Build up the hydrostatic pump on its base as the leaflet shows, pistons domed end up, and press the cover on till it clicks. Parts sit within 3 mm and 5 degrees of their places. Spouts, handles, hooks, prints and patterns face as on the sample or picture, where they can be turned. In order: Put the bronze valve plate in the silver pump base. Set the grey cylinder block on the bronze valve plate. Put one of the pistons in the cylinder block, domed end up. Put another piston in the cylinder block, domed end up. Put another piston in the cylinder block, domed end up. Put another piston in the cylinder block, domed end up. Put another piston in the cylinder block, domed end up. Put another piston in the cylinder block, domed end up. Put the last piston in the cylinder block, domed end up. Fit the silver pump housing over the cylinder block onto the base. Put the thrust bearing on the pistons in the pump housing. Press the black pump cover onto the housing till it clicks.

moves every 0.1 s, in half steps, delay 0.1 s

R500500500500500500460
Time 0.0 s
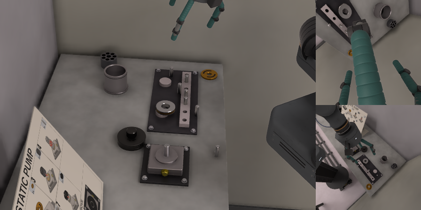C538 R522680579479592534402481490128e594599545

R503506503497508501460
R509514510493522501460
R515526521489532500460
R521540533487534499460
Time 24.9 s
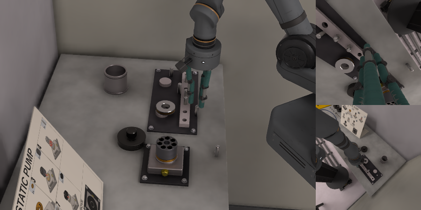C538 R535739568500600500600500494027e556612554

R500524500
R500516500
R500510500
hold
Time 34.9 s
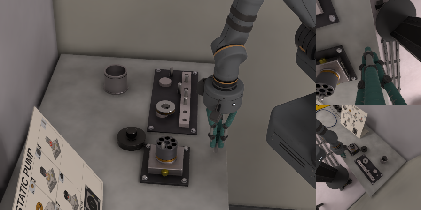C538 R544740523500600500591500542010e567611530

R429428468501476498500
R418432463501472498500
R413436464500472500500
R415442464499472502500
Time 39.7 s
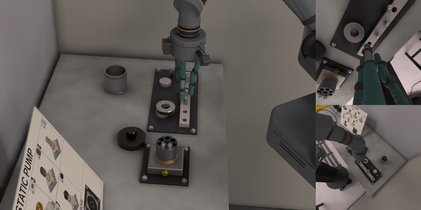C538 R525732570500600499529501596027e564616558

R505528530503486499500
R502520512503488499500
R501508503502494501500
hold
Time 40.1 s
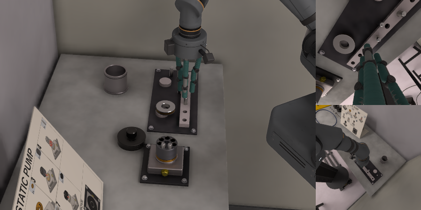C538 R526738579501600499519501598027e563620563

hold
hold
R499508497
R502516496502500501500
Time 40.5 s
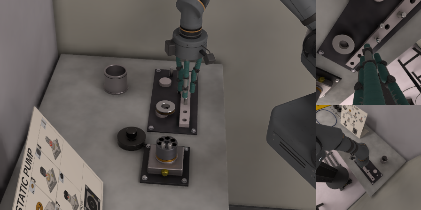C538 R526738579500600500518500598027e563620563

R502524496
R501526498
R500522500
R500516500
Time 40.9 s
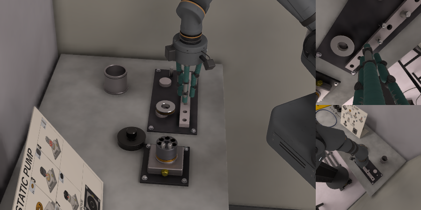C538 R527742578500600500518500598027e561622564

R500508500
hold
hold
R500500500500500500480
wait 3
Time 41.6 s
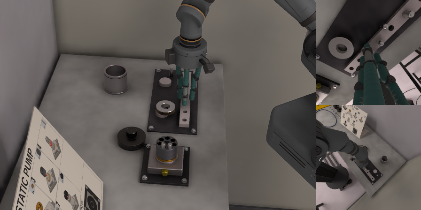C538 R527745578500600500518500598027e560623564

hold
hold
hold
hold
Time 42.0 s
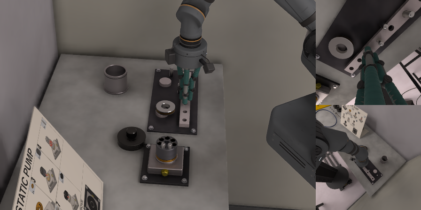C538 R527745578500600500518500598011e560623564

hold
hold
hold
hold
R501488498
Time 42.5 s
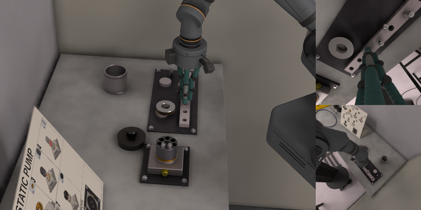C538 R527745578500600500518500598010e560623564

R500474496
R498456480
R492444458500496500500
R487446432501490498500
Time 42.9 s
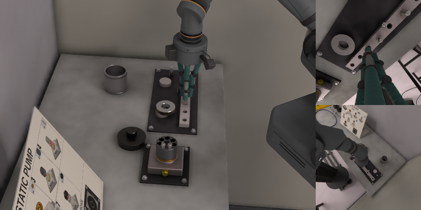C538 R526739576499600500518500598010e562620562

R485456411499484497500
R482464404499482497500
R483466402498482499500
R483468402498482499500
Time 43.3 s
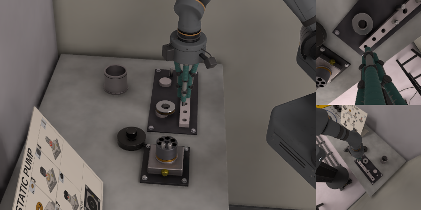C538 R523729559500600501508499600010e564613550

R484468402498482499500
R483468402500482500500
R481468401500482500500
R483470402498482499500
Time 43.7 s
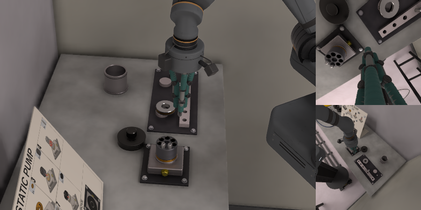C538 R519722538500600501495499600010e564609539

R483474406498484499500
R485492418500484500500
R487512434500482500500
R492524462498482499500
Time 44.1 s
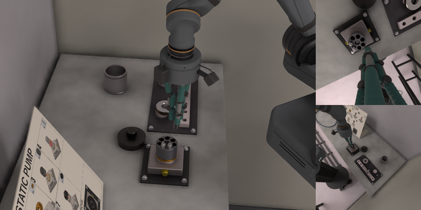C538 R515717518500600501482499598010e562608529

R497524486497484501500
R501516498497490501500
hold
hold
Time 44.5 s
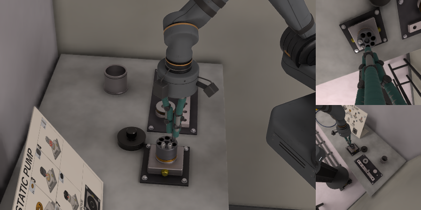C538 R514722513500600500471500596010e558610525

hold
R499506502498500499500
R499514502
R499516502498500499500
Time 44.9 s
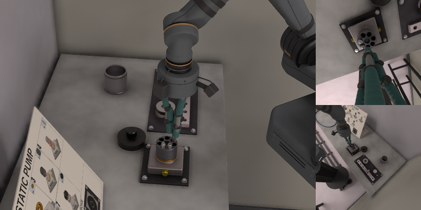C538 R514722513500600500471500596010e558611526

R500516500
R500518500
R500520500
R500524500
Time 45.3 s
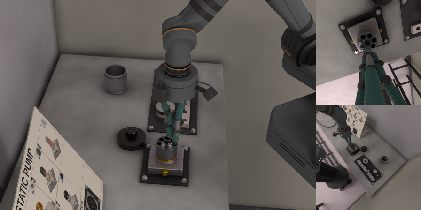C538 R514726513501600499471501596010e556612525

R500524500e494514500
R500518500e496512500
R500510500e497508501
R500504500
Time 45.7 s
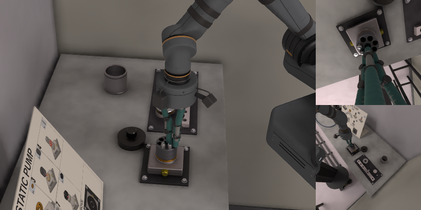C538 R514731513501600499471501596010e554615525

hold
hold
hold
R500500500500500500516
hold
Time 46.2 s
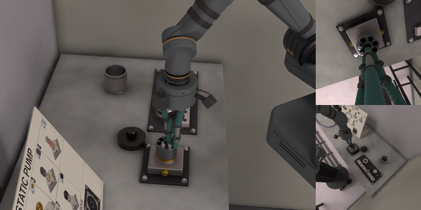C538 R514731513501600499471501596010e554615525

hold
hold
hold
hold
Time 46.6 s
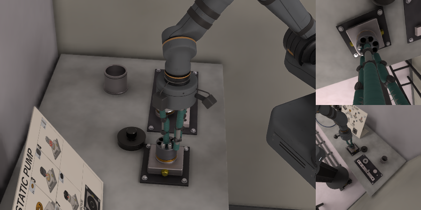C538 R514731513501600499471501596027e554615525

R500494500
R499482502
R502468516500498500500
R505456539500496500500
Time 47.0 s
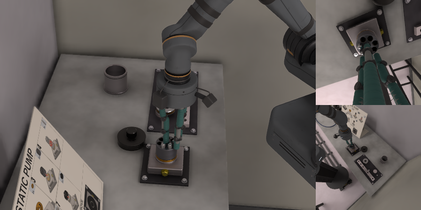C538 R514730513501600499471501596027e555615525

R513464568500494500500
R516490591500490500500
R517512605500486500500
R515518608500484500500
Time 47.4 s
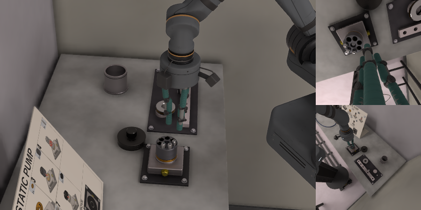C538 R517723526500600499466501594027e561611534

R518520607502484501500
R518518607502486501500
R516518606502486501500
R518518607503484499500
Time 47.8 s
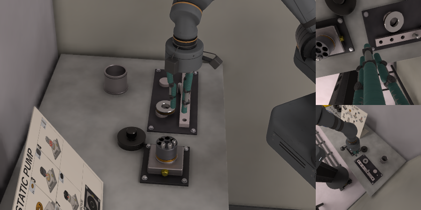C538 R521727549500600499456501590027e563613546

R518520607503484499500
R516520606502486501500
R517520600502486501500
R514522590502484501500
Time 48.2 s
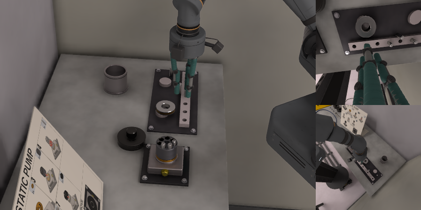C538 R525732575501600499445501583027e565618562

R510522569502484501500
R506522542502484501500
R503518519504488502500
hold
